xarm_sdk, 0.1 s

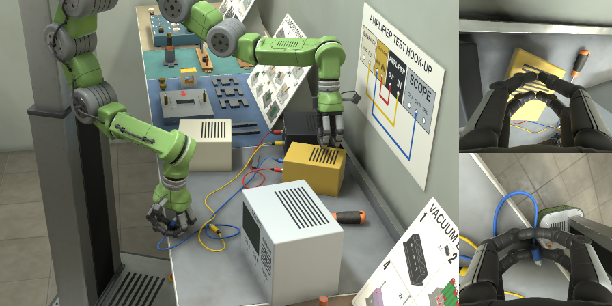R 303 -321 -1, -14 1 -99, -98 13 14, 0, tips 19 -7 131, 18 6 132, -18 14 130, -18 -14 130. L 665 20 127, 11 -27 -96, 36 -89 29, 0, tips 18 10 143, 18 -6 145, -18 -8 144, -18 9 144. Base. Camera 806 -1637 1014, -22 84 -49, 97 25 0
right.set_servo_cartesian([302.8, -321.0, -0.9, 172.1, -0.3, -97.8])
right.set_gripper_position(0)
right.move_thumb(18.6, -7.2, 131.4)
right.move_index(18.4, 5.9, 131.9)
right.move_middle(-18.4, 13.9, 130.4)
right.move_ring(-18.4, -13.5, 130.1)
left.set_servo_cartesian([665.3, 19.9, 127.0, 163.2, -0.2, 21.9])
left.set_gripper_position(1)
left.move_thumb(18.5, 10.3, 143.5)
left.move_index(18.4, -5.9, 144.5)
left.move_middle(-18.4, -7.7, 143.5)
left.move_ring(-18.4, 8.8, 143.6)
base.move(0.0, 0.0, 0.0)

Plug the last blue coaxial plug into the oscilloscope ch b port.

right.set_servo_cartesian([302.5, -320.8, -1.8, 172.0, -0.3, -97.7])
right.set_gripper_position(1)
right.move_thumb(18.6, -6.2, 130.4)
right.move_index(18.4, 2.9, 129.9)
right.move_middle(-18.4, 11.9, 130.4)
right.move_ring(-18.4, -12.5, 130.2)
left.set_gripper_position(0)
left.move_thumb(18.5, 1.3, 140.5)
left.move_index(18.4, 5.1, 138.5)
left.move_middle(-18.4, 4.3, 138.5)
left.move_ring(-18.4, -3.2, 138.6)
base.move(0.1, 0.0, 0.0)
